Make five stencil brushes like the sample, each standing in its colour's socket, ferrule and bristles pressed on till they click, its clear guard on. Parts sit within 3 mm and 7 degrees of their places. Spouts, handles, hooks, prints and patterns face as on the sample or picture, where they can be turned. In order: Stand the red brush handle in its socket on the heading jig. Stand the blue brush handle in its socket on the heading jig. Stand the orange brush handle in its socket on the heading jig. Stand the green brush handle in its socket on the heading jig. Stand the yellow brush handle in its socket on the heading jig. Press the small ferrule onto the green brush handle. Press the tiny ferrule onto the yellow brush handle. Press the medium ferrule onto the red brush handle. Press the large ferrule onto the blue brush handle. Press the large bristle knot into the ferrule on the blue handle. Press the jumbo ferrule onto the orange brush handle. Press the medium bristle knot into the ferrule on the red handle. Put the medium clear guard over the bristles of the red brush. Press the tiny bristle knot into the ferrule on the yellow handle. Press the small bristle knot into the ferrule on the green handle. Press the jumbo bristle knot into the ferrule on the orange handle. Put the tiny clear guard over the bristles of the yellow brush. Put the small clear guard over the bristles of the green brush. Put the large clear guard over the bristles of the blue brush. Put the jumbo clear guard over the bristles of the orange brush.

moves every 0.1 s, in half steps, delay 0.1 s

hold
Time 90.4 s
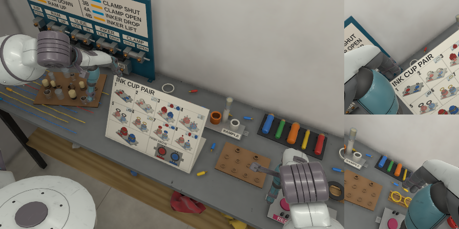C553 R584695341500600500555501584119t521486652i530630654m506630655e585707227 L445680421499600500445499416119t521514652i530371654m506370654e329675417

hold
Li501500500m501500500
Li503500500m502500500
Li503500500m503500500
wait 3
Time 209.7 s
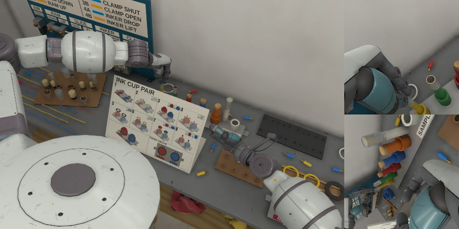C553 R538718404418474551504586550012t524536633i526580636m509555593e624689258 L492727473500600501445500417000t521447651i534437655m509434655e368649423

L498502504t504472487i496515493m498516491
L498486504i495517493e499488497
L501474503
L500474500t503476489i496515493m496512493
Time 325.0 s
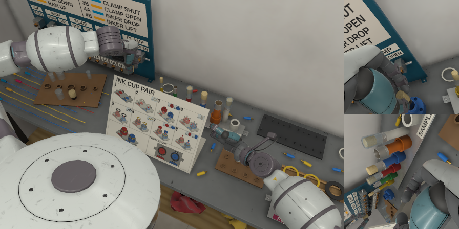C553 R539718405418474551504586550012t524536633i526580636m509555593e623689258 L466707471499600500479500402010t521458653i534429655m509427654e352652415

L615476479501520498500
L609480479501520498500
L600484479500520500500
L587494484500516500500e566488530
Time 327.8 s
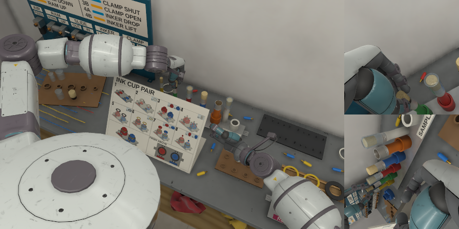C553 R539718405418474551504586550012t524536633i526580636m509555593e623689258 L507722465500600502457502410010t522459653i534429655m509428654e380655429

L500516500t503473490i497516494m499511495
L500530500t504468488i496518493m499513494
L500538500t505469488m499514494e504510502
L497540501i496517493e502508501
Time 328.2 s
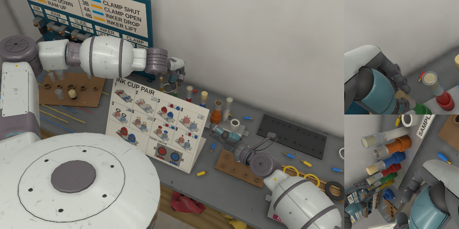C553 R539718404418474551504586550012t524536633i526580636m509555593e623689258 L507725465501600503457503410007t520457653i534431654m509428653e381656429

L497540501t505468487i497516494
L498530504
L498514504
L498502504
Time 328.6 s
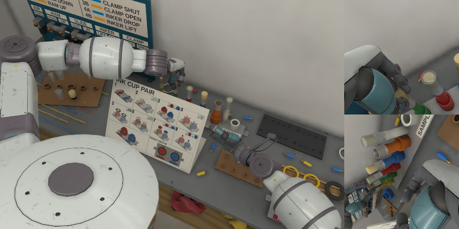C553 R538718404418474551504586550012t524536633i526580636m509555593e623689258 L507725465501600503457503410005t521455652i535431655m509428654e381656429

L499494502
L498490499
hold
hold
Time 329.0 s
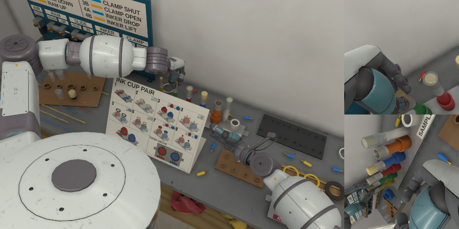C553 R539718405418474551504586550012t524536633i526580636m509555593e623689258 L507724465500600502457502410005t521455652i536431655m509427654e380656429

hold
hold
L502506501
L500510500
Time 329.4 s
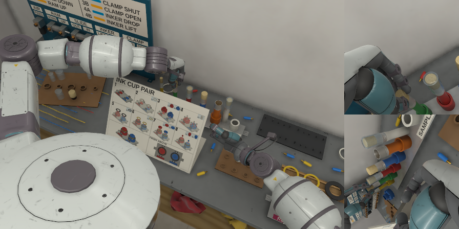C553 R539718405418474551504586550012t524536633i526580636m509555593e623689258 L507724465500600502457502410005t521455652i536431655m509427654e380656429

L500508500
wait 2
Lt502485495i497508497m500508497
Lt500501500i500501500m500501500
Li500499500m500499500
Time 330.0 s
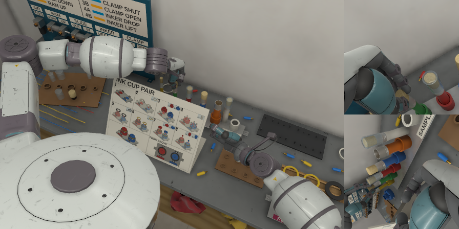C553 R539718405418474551504586550012t524536633i526580636m509555593e623689258 L507725465500600502457502410007t521456653i535430655m509427655e380656429

hold
Lt500499500i500499500m500499500
Lt500500499i500499500m500499500
Lt500504500i500495500m500495500
Lt501510500i500487499m500490499
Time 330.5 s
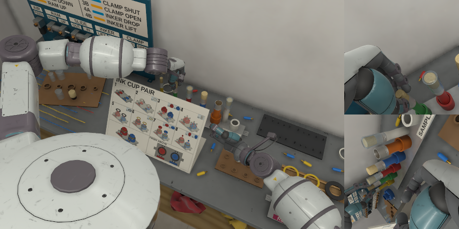C553 R539718405418474551504586550012t524536633i526580636m509555593e623689258 L507725465500600502457502410012t521458652i536427655m509424654e381656429

Lt501512501i500485499m500486500
Lt501510500i498489499m500490500
Lt500505500i498496500m500497500
hold
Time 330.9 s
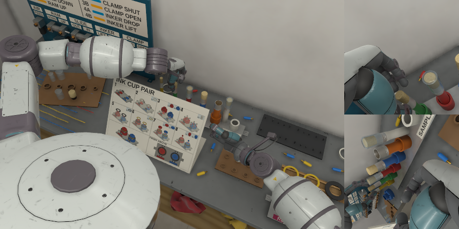C553 R539718405418474551504586550012t524536633i526580636m509555593e623689258 L507725465500600502457502410038t521470653i534413654m509411654e381656429

L500492500
L500476500
L500454500e494478498
L498434499e499470497
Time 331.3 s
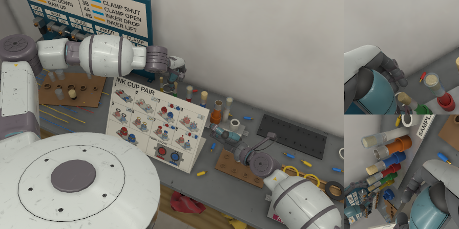C553 R539718405418474551504586550012t524536633i526580636m509555593e623689258 L507720465500600502457502410038t521471653i534413654m509413654e380654429

L489424500497498503500e493462495
L473428502492494508500
L456450506486488512500
L442482508483484515500
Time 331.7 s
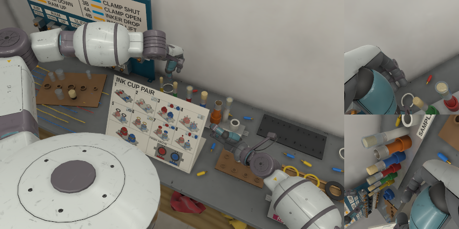C553 R539718404418474551504586550012t524536633i526580636m509555593e623689258 L502706465496600497461496408038t521471653i534413654m509413654e378648427

L430506512480482517500
L417516513479480519500
L406520512478478521500e476496490
L398524511481474520500e467496486
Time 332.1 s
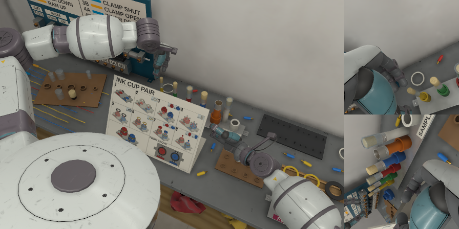C553 R539718405418474551504586550012t524536633i526580636m509555593e623689258 L485709467485597481476478405038t521471653i534413654m509413654e373647425

L391524511486472518500e458506482
L387528511491474516500e447514478
L385526510496474514500e444508472
L386526508500474511500
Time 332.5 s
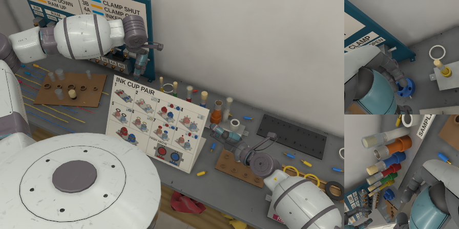C553 R539719404418474551504587550012t524536633i526580636m509555593e623689258 L461714468480593470498469405038t521471653i534413654m509413654e362649421

L388520509504474510500
L384530508504474510500
L386524508507474509500
L386522508507474509500
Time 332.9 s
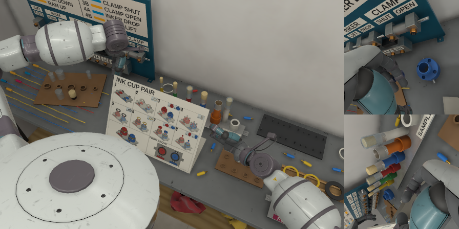C553 R539718405418474551504586550012t524536633i526580636m509555593e623689258 L435719470480593470520474406038t521471653i534413654m509413654e349653412

L386524508508474508500
L387524507511474505500
L385524506515474500500
L386522504519474495500
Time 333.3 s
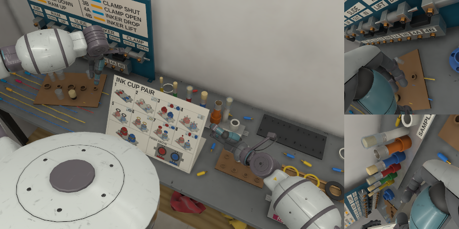C553 R539718405418474551504587550012t524536633i526580636m509555593e623689258 L414724471483595473536481409038t521471653i534413654m509413654e335657401

L390522504524474490500
L398520500527476487500
L409526501527478487500e437522413
L419536501526480489500e448524422
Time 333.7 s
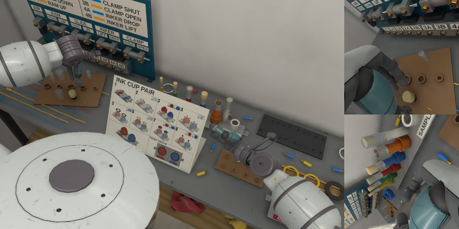C553 R538718404418474551504586550012t524536633i526580636m509555593e623689258 L391730472496599491552494415038t521471653i534413654m509413654e320661383

L437552500521484491500e465520440
L458566502513490495500e481510464
L478568501508496497500
L493556501503498499500
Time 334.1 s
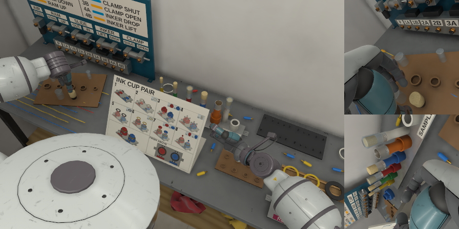C553 R539718405418474551504586550012t524536633i526580636m509555593e623689258 L383742473500600500557500418038t521471653i534413654m509413654e315664375

L500534500
L502512501
hold
hold
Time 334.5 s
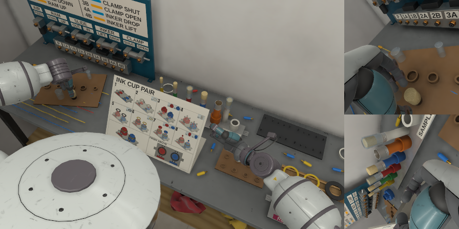C553 R539718405418474551504586550012t524536633i526580636m509555593e623689258 L383745473500600499558500418038t521471653i534413654m509413654e315664376

L502506510
L507512518
L507522518
L504528510
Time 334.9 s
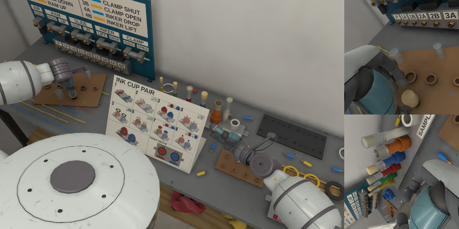C553 R539718405418474551504586550012t524536633i526580636m509555593e623689258 L384748476500600499558499418038t521471653i534413654m509413654e317664379

L500530504
L500526500
L498518499
hold
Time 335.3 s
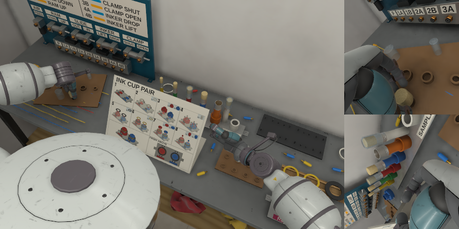C553 R539718405418474551504586550012t524536633i526580636m509555593e623689258 L384753476500600499558500418038t521471653i534413654m509413654e318664381

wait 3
Lm500501500
Lt500496500i500504500m500504500
hold
Li500504500m501504500
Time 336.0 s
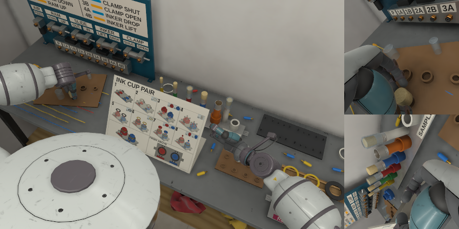C553 R539718405418474551504586550012t524536633i526580636m509555593e623689258 L384753476500600499558500418032t521468653i534416654m509416654e318664380

Lt500497500i500504500m501504500
Li500504500m500504500
Lt500497500i500504500m500504500
Lt500502500i500499500m500504500
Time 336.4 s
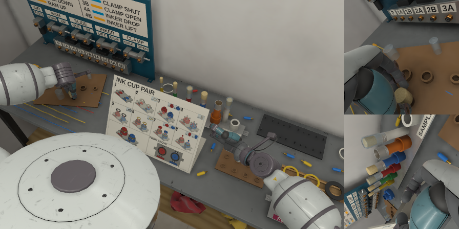C553 R539718405418474551504586550012t524536633i526580636m509555593e623689258 L384753476500600499558500418026t521467653i534420654m509420654e318664380

Lt500499500i499500500m499500500
Lt500495499i499502499m500501499
L500498500t501492499m500501499
L500484500t500495499
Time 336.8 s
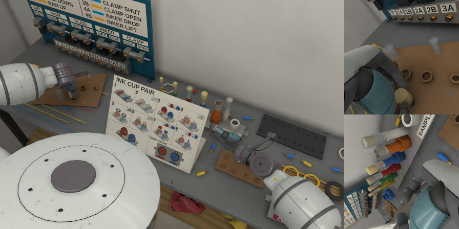C553 R539718405418474551504586550012t524536633i526580636m509555593e623689258 L384753476500600499558500418025t522466653i533420654m509420654e318664380

L500464500t500495499
L500438500i500503500m500502499
L503418499t500494499i500504500m500503499
L515406500500502500500
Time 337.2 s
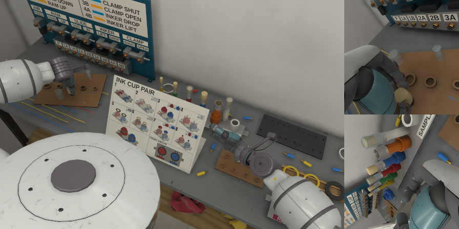C553 R539718405418474551504586550012t524536633i526580636m509555593e623689258 L385739476500600500558500418025t521465653i534420655m509420654e316663378

L531404504500504500500t501493499i499504499m500504499
L555416508500508500500t501492498
L578432511499510502500
L597446512499512502500t501491498i500505499m499505499
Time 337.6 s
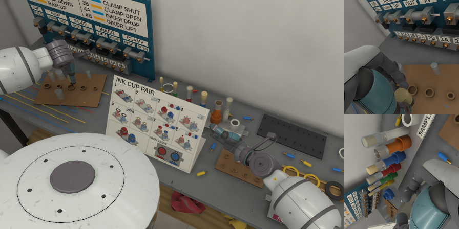C553 R539718405418474551504586550012t524536633i526580636m509555593e623689258 L397722478500600500553500415024t521465653i533420655m509420654e319662383

L605452514498512499500
L607454513500514500500
L609456509500514500500e556474567
L611460503500514500500e559466566
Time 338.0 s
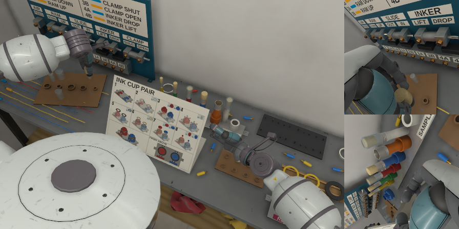C553 R539718405418474551504586550012t524536633i526580636m509555593e623689258 L417714480499600500545500411024t521465653i534421655m509421655e330658396

L611462499500514500500
L612468493500516500500
L613468489500516500500
L613474485498514499500
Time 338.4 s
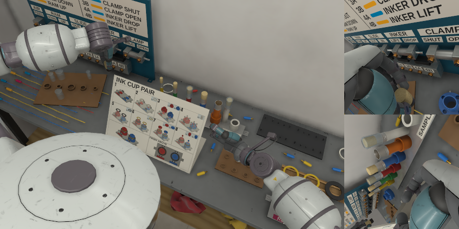C553 R539718405418474551504586550012t524536633i526580636m509555593e623689258 L440707479499600500535500406024t521465653i534421655m509421655e344652409

L614478483498514499500e574474551
L615478479501516498500e574472546
L614480476501516498500e575474543
L613482474500516500500e578480541
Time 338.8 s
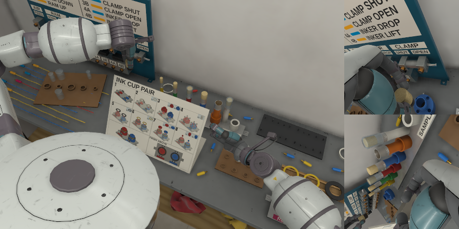C553 R539718405418474551504587550012t524536633i526580636m509555593e623689258 L467702474499600500524500403024t521465653i534421655m509421655e359647419

L612478476500516500500e581480539
L612480476500516500500e585478536
L612480476501514498500e585478531
L613482474501514498500e588480528
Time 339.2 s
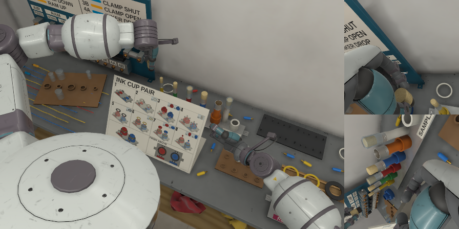C553 R539718405418474551504586550012t524536633i526580636m509555593e623689258 L490698469499600500513500401024t521465653i534421655m509421655e377642426

L613486469500516500500e591482525
L612488467500516500500e593484522
L610494461501516498500e588488518
L608498454499516497500e590492514
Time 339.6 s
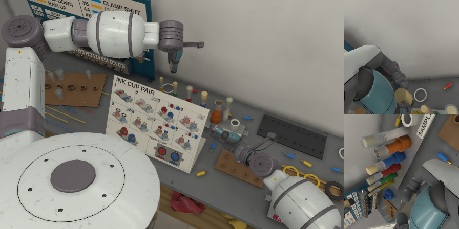C553 R539718405418474551504586550012t524536633i526580636m509555593e623689258 L511696463499600500503500400024t521465653i534421655m509421655e397639431

L605502451499516497500e587492510
L605504446501514498500e590494508
L600512442500514500500e589498505
L595512444500514500500e582500502
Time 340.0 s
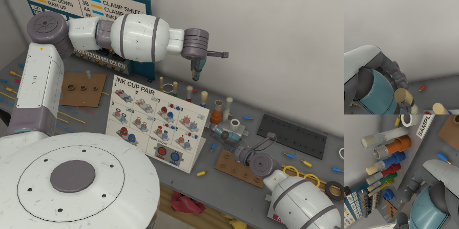C553 R539718405418474551504586550012t524536633i526580636m509555593e623689258 L535697451499600500491500400024t521465653i534421655m508421655e416638433

L585516447501514498500e576506499
L571532456501510498500e565514499
L555548467501508498500e555520499
L535566480e534528501
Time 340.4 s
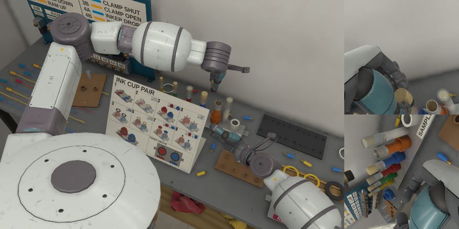C553 R539718404418474551504586550012t524536633i526580636m509555593e623689258 L548703443499600500485500401024t521465653i534421655m508421655e430640433

L515574491
L501564498i498505498m500505498
L498542499
L500520500
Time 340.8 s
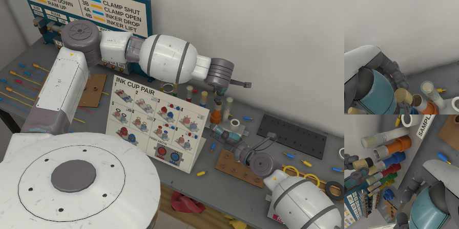C553 R539718405418474551504586550012t524536633i526580636m509555593e623689258 L550716442500600500484500401024t521465653i533421654m509421654e433646433

L500508500500502500500
L500500500
hold
L500500500
L506504502
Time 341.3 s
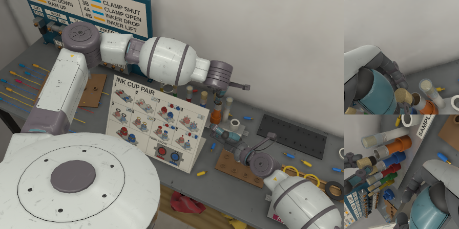C553 R539718405418474551504586550012t524536633i526580636m509555593e623689258 L550717442500600500483500401024t521465653i533421654m509421654e432647433

L511508505
L513512505
L513510505
L507510503
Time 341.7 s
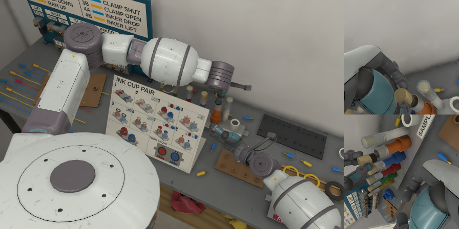C553 R539718405418474551504586550012t524536633i526580636m509555593e623689258 L552719443499600500483500401024t521465653i533421654m509421654e435648433

L502512501
L500516500
L500516500e504502500
L500512500
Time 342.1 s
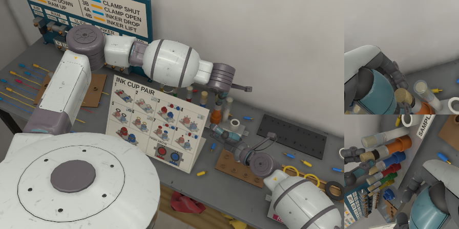C553 R539718405418474551504586550012t524536633i526580636m509555593e623689258 L553721443500600500483500401024t521465653i533421654m509421654e435650433

hold
hold
hold
L500510500t502483496i499509498m500508497
L500524500t503472491i499514496m500513495
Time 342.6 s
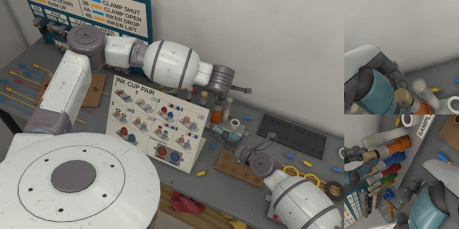C553 R539718405418474551504586550012t524536633i526580636m509555593e623689258 L553722443500600500483500401024t521465653i533421654m509421654e435650433

L500536500t503467488i498517494m499515493
L500538500m499516493
L500540500i498516495
L499536502
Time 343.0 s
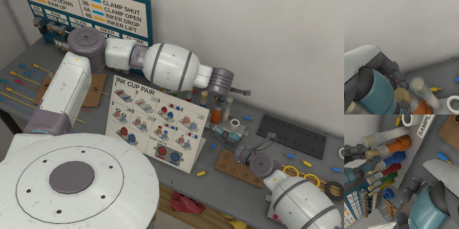C553 R538718404418474551504586550012t524536633i526580636m509555593e623689258 L553725443500600501483501401021t521464652i533422654m508422653e436652433

L499520502t504468489e500500500
L499506502e503492499
L500496500
L500490500
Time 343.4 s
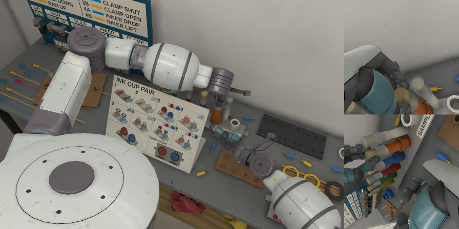C553 R539718404418474551504586550012t524536633i526580636m509555593e623689258 L553725443500600501483500401021t521463652i535422654m509422654e436651433

L500490500
hold
hold
hold
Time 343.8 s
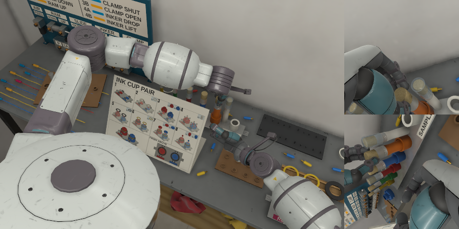C553 R539718405418474551504586550012t524536633i526580636m509555593e623689258 L553723443500600500483500401021t521463653i535422654m509421654e435650433

L500506500
L500510500
hold
hold
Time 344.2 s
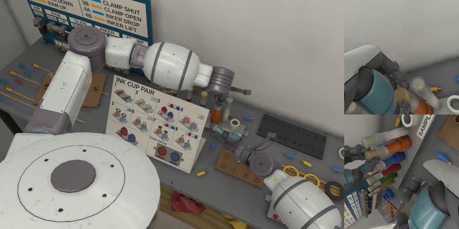C553 R539718405418474551504586550012t524536633i526580636m509555593e623689258 L553725443500600500483500401021t521463653i535422654m509421654e435651433

hold
Lt503476492i497512496m499512495
Lt501492498i499504499m500504499
Lt500501500i501500500m501500500
Li501499500m500499500
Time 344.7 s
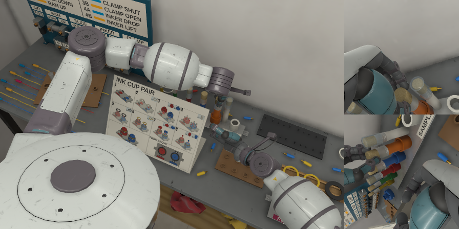C553 R539718405418474551504586550012t524536633i526580636m509555593e623689258 L553725443500600500483500401024t521465653i535421655m509421654e435651433

Li500499500
Lt500500499i499499500m500499500
Lt500502500i499497500m500497500
Lt500505500i499493500m500494500
Lm500494500
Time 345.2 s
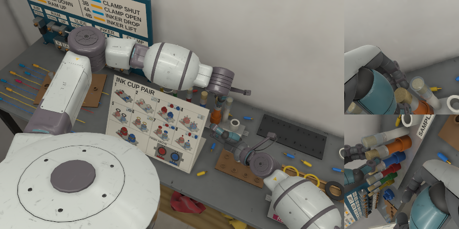C553 R539718405418474551504586550012t524536633i526580636m509555593e623689258 L553725443500600500483500401029t521467653i534418655m509418654e435651433

Lt500502501i500497500m500497500
L500498500
L500484500m500501500
L500466500
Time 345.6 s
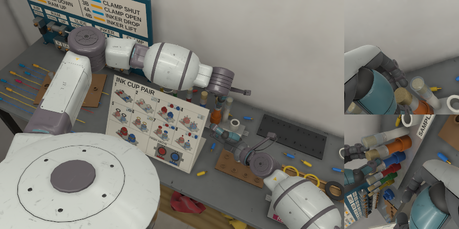C553 R539718405418474551504586550012t524536633i526580636m509555593e623689258 L553724443500600500483500401036t521470653i534414655m509413654e435651433

L497440501e494466498
L495424502e488458497
L479418509500496500500e477456497
L461426516500494500500
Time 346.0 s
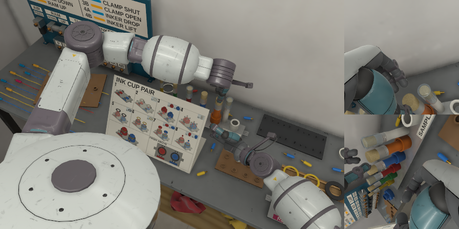C553 R539718405418474551504586550012t524536633i526580636m509555593e623689258 L551709443500600501484501401036t521470654i534414655m509414654e433643433

L436448527500492500500i499500500
L419470533500488500500e425488503
L405480540500486500500e415490501
L397484544499486502500e412492498
